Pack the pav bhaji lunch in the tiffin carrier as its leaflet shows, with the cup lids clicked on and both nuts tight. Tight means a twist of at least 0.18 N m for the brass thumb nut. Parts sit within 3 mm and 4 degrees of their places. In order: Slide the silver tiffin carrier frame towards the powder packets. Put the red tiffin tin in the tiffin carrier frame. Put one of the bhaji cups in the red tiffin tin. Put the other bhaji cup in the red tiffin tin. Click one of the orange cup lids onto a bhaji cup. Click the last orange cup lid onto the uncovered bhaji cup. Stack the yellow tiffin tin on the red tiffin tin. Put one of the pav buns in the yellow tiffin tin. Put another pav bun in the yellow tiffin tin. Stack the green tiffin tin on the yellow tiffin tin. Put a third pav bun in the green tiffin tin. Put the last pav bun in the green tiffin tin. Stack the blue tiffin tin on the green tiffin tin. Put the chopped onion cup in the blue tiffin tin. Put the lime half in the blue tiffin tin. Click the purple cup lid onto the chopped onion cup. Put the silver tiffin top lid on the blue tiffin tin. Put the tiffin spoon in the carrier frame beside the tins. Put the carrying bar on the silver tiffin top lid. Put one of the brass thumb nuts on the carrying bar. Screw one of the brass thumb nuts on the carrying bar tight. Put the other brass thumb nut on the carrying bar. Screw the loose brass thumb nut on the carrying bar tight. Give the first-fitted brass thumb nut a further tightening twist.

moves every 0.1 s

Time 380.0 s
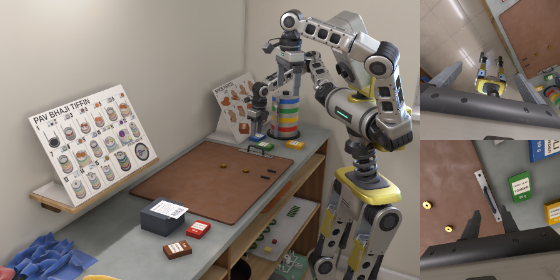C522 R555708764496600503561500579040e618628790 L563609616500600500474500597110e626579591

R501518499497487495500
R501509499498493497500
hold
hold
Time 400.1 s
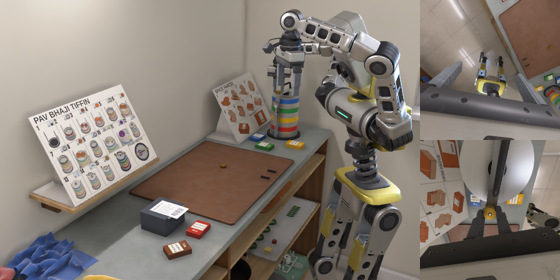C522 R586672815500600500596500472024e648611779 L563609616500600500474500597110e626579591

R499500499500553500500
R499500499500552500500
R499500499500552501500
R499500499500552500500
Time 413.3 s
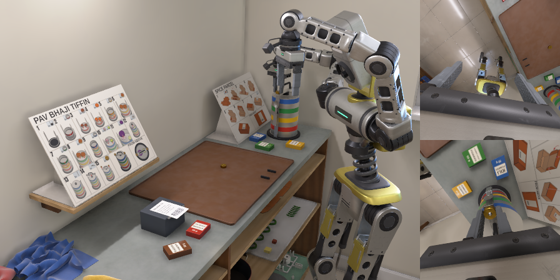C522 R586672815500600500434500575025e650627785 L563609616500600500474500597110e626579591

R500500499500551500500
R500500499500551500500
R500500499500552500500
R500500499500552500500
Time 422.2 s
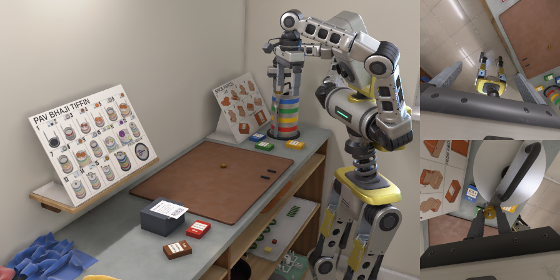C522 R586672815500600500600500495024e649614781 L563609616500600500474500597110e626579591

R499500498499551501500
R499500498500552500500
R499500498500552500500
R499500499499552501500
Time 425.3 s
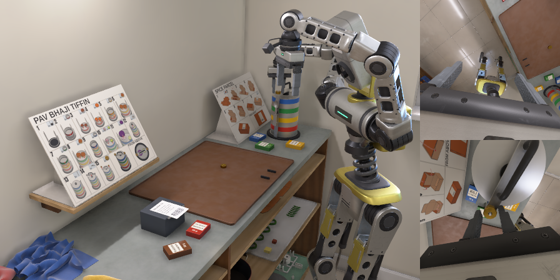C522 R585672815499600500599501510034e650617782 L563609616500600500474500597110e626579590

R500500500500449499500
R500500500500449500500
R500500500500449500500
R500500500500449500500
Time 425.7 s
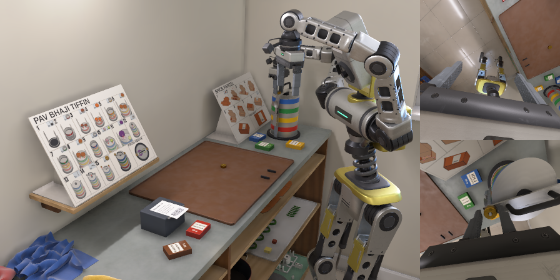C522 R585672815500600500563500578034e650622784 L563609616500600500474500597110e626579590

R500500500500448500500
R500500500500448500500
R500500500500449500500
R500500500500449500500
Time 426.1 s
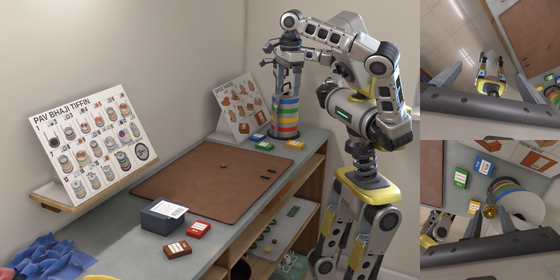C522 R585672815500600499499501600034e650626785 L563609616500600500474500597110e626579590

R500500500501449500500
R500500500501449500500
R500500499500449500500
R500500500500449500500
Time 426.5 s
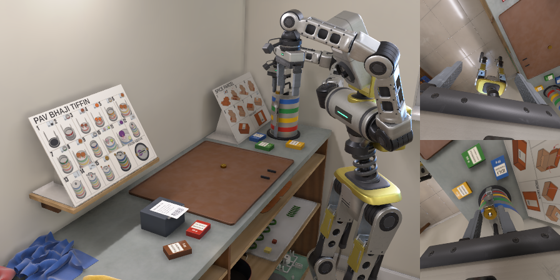C522 R585672815500600500428500570034e650629786 L563609616500600500474500597110e626579590

R500501500500449500500
R500501500500449500500
R500500500500451500500
R500500500500468500500
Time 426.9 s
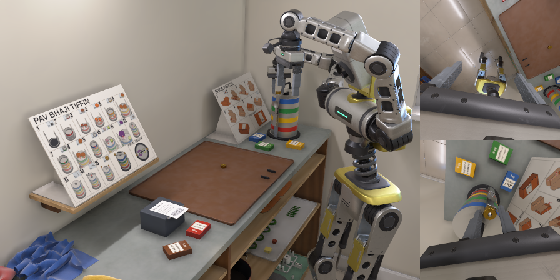C522 R585672815500600500400500490034e650632786 L563609616500600500474500597110e626579590

hold
hold
R500500500500500500466
hold
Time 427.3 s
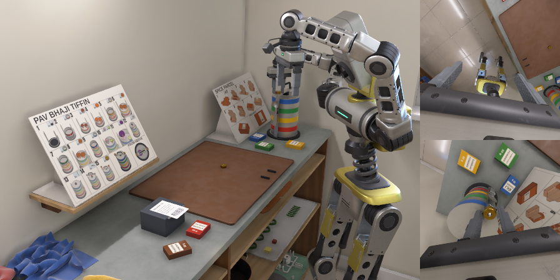C522 R586672815501600500402501480024e650632787 L563609616500600500474500597110e626579590

hold
hold
R500500500500503500500
R500500500500520500500
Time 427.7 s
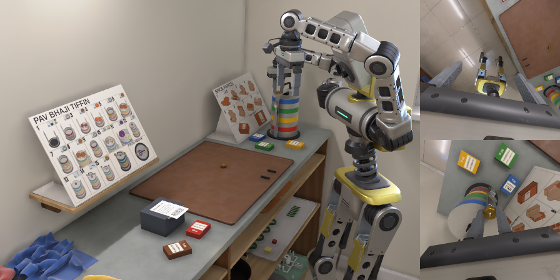C522 R586672815500600500401500486024e650632787 L563609616500600500474500597110e626579591

R500500500500539500500
R500500500500549500500
R500500500500551500500
R500500500500551500500
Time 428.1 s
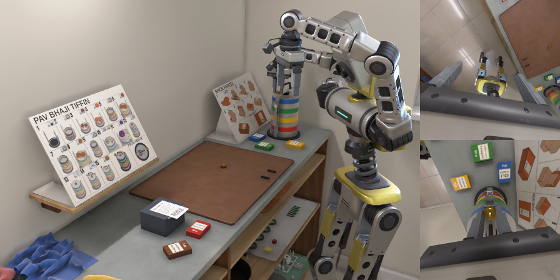C522 R585672815500600500412500548024e650629786 L563609616500600500474500597110e626579591

R500500500500551500500
R500500500500551499500
R500500500500551500500
R501500500499551500500
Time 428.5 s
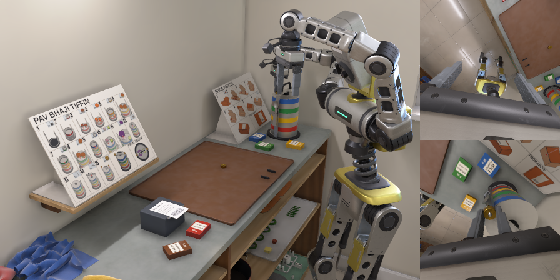C522 R585672815500600500481500598024e650626785 L563609616500600500474500597110e626579591

R501500499499551500500
R501500499500551500500
R500500499500551500500
R500500499499551500500e499494498
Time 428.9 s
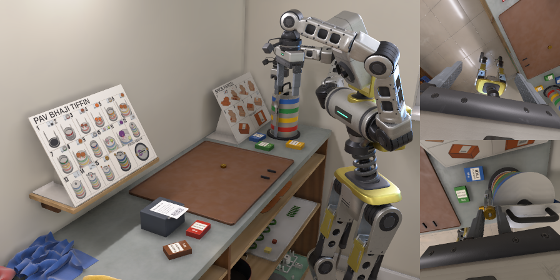C522 R585672815499600500556500583024e651622783 L563609616500600500474500597110e626579591

R500500499499551500500
R500500499499551500500
R500500499499551500500
R500500498499551500500
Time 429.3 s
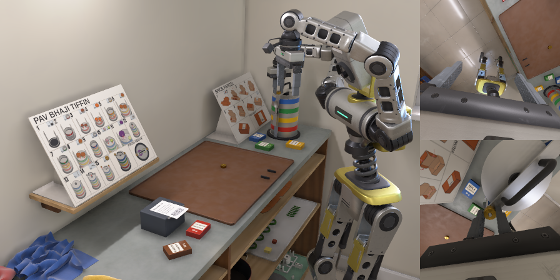C522 R585672815500600500596500529024e650618782 L563609616500600500474500597110e626579591

R500500498499551500500
R500500498499551500500
R499500498500551500500
R499500499500551500500
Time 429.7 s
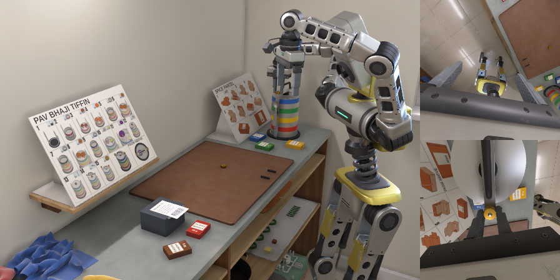C522 R586673815500600501583500444024e648612780 L563609616500600500474500597110e626579591

R499500499500551501500
R499500499500551501500
R499500499500551501500
R499500499500551501500
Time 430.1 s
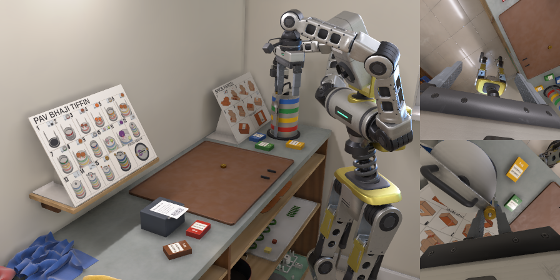C522 R586673815500600501519501402024e646606777 L563609616500600500474500597110e626579591

R499500499500548500500
R499500499500531500500
R499500499500512500500
hold
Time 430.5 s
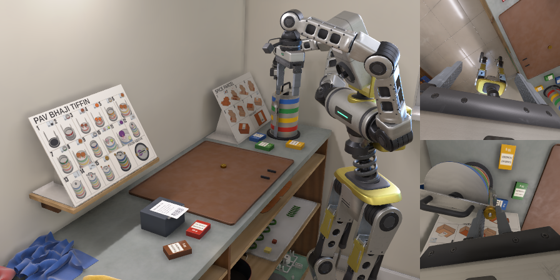C522 R586673815500600501480501402024e644602775 L563609616500600500474500597110e626579591

hold
R499500500500499500512
hold
hold
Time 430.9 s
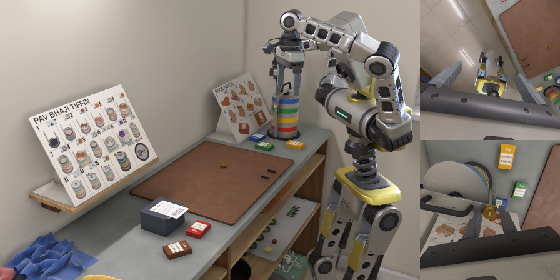C522 R585673815500600501481501402036e643602775 L563609616500600500474500597110e626579591

R500500500
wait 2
R499488491500495500500
R497477480500489500506
R495480464499482500500e515498493
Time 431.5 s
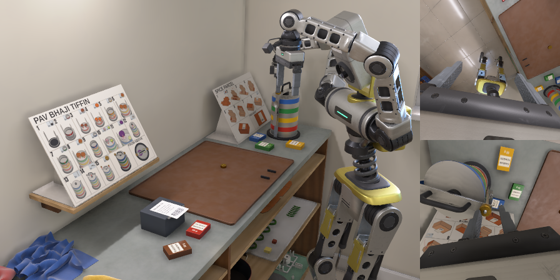C522 R585668811500600501489501401040e645600773 L563609616500600500474500597110e626579591

R493490452499475500500e520513502
R492498448500471500500e519525511
R490501447500470500500e511533518
R485505448500469500500e496530520
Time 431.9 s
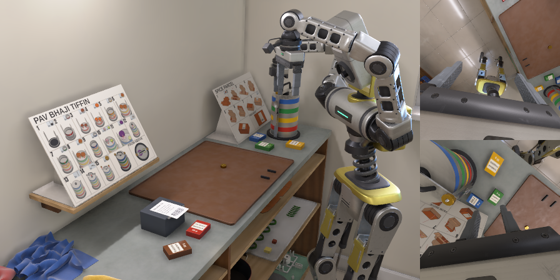C522 R582665791500600501525501403042e652609777 L563609616500600500474500597110e626579590

R480510451500468500500e483520518
R474516455499468499500
R470521460499468499500
R467526466499469500500
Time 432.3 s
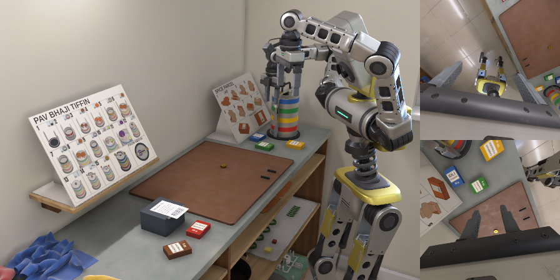C522 R572670770501600501568500426042e640616785 L563609616500600500474500597110e626579590

R464528470499471500500
R463529472499471500500
R463530473500471501500
R463530473500472501500
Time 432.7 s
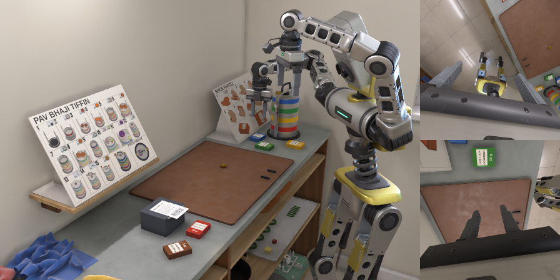C522 R554685756500600501595500470042e617627790 L563609616500600500474500597110e626579590

R463530473500472500500
R462530474500471500500
R462530473500471501500
R463529473500471501500e458550477
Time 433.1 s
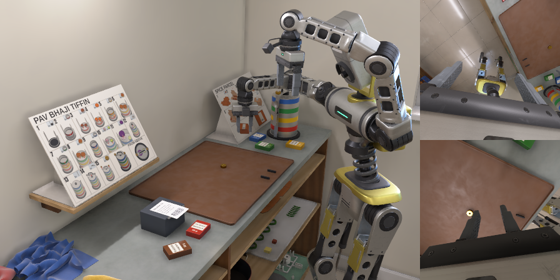C522 R539696745501600500600499508042e595652786 L563609616500600500474500597110e626579590

R463529473500471501500e462540473
R463529473500472501500e465533470
R465528475501473501500e469526469
R471523480501477501500e476517474
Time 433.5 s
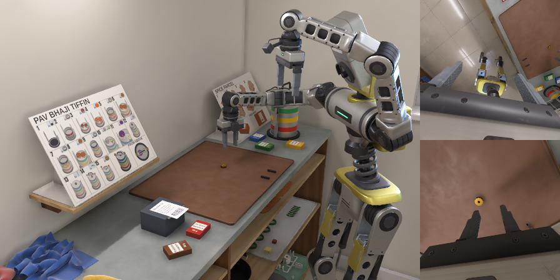C522 R523710733500600500587500550042e579668773 L563609616500600500474500597110e626579591

R479516486500484501500
R489508493500492501500
R497502498
hold
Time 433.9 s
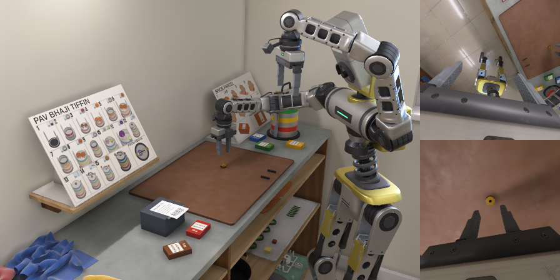C522 R516715728500600501575500567042e575671768 L563609616500600500474500597110e626579591

hold
hold
hold
R500511501
R500523501
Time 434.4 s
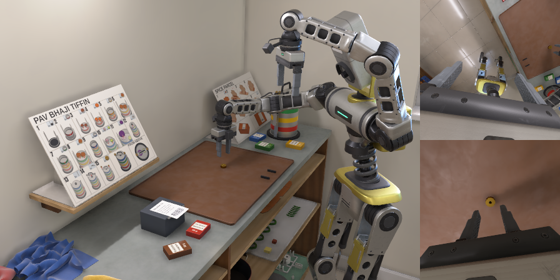C522 R516719728499600501575500566042e575671768 L563609616500600500474500597110e626579591

R500529500
R500528500
R500522500
R500515501
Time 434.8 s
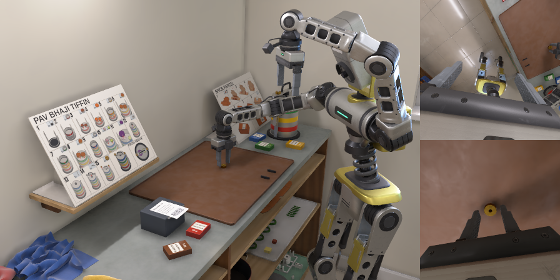C522 R516729728500600501575500566042e576675767 L563609616500600500474500597110e626579591

R500510500
R500507500499500500500
R500504500
hold
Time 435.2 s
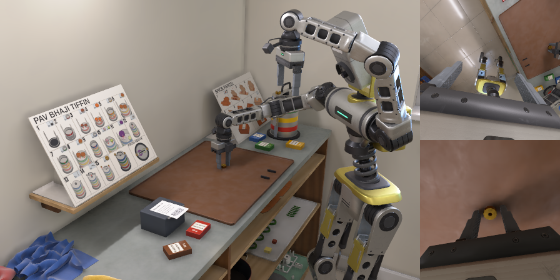C522 R516732728500600500575500566042e577676767 L563609616500600500474500597110e626579591

R500500500
R500500500500500500460
R500500500500500500460
R500500500500500500473
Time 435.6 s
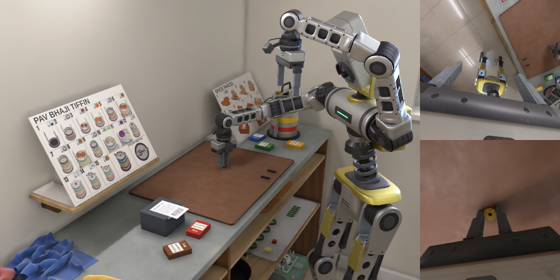C522 R516732728500600500575500566024e577676767 L563609616500600500474500597110e626579591

hold
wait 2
R500483500
R501466502
R504457509
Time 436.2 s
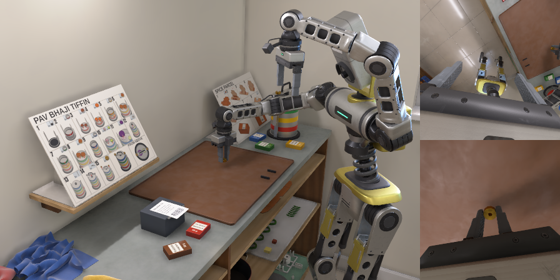C522 R516723729499600500575501566024e576674768 L563609616500600500474500597110e626579591

R508455518
R512459529500499499500
R516466537
R519473542500499500500
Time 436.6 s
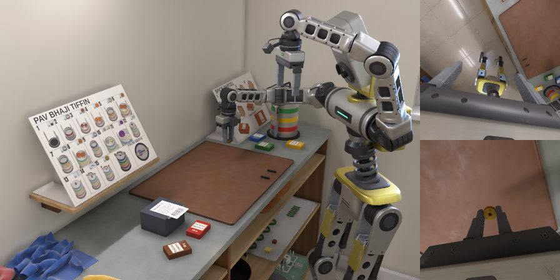C522 R521707740500600500574500567024e582664777 L563609616500600500474500597110e626579591

R519476544500498500500
R519476545
R519476545500498499500
R520476545
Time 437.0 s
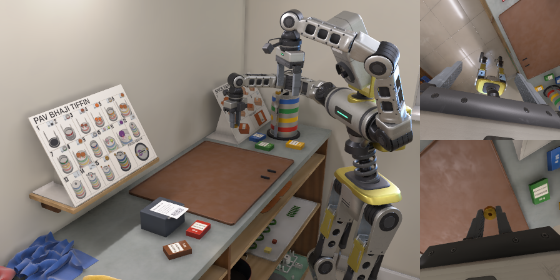C522 R530696760500600500572500569024e596650787 L563609616500600500474500597110e626579591

R519476544500499500500
R519476544500499500500e529465506
R519476545501498500500e527472503
R519476545e524477501
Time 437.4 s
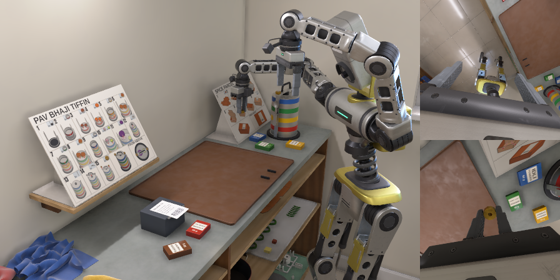C522 R538686780500600500571500571024e610634790 L563609616500600500474500597110e626579591

R520476545500499500500e522482500
R520476545500499500500
R520477544500498500500
R521478544
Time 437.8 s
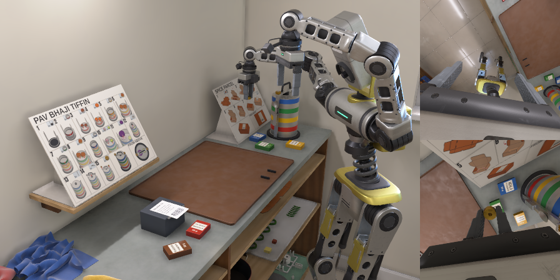C522 R548674802499600499569501573024e619627790 L563609616500600500474500597110e626579591

R524480543501499499500
R529483542501498499500
R534486540
R538490536501498500500
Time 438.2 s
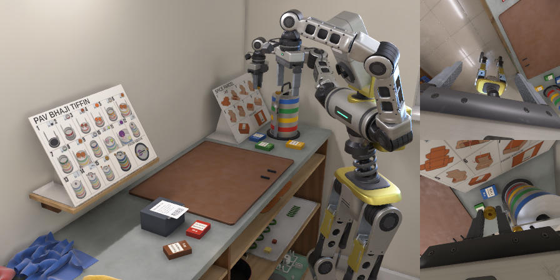C522 R562667821500600500567500574024e625624789 L563609616500600500474500597110e626579591

R542494532
R545498529500499500500
R546500527500498500500
R547501527
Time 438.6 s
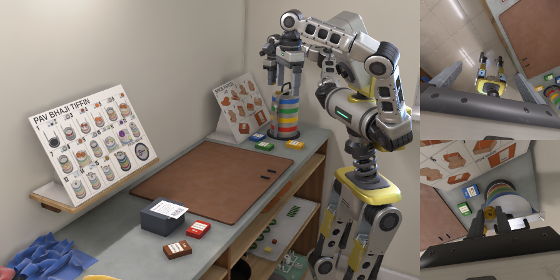C522 R580666832499600500565501576024e636623788 L563609616500600500474500597110e626579591

R547501527500499499500
R547501526500499499500
R544501525
R536500520501499500500
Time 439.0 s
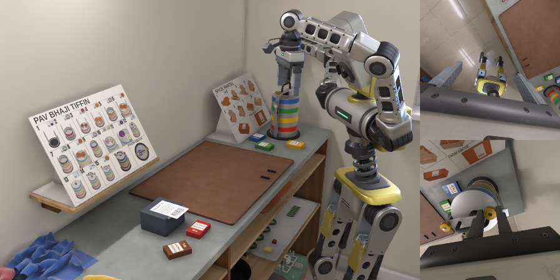C522 R602666845500600500564500577024e643624787 L563609616500600500474500597110e626579591

R525500514
R513500508500499499500
hold
R500500500
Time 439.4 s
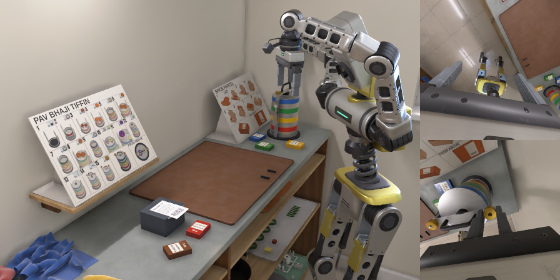C522 R607666848500600500563500578024e643625787 L563609616500600500474500597110e626579591

hold
hold
hold
R504501496
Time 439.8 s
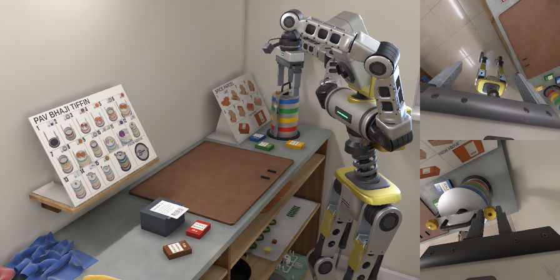C522 R608667847500600500563500578024e644625787 L563609616500600500474500597110e626579591

R508502492500500501500
R506502494
R502503498
R499503500
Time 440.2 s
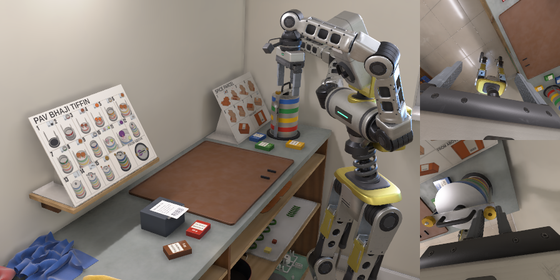C522 R610668845499600500563500578024e648625785 L563609616500600500474500597110e626579591

hold
hold
hold
R500500500
R501501500
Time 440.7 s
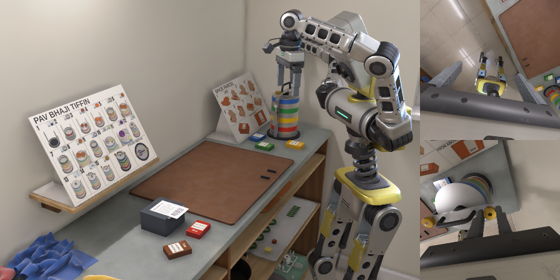C522 R610668846499600500563500578024e648625785 L563609616500600500474500597110e626579591

R501502500500500499500
R501504500
R500505500
R500506500
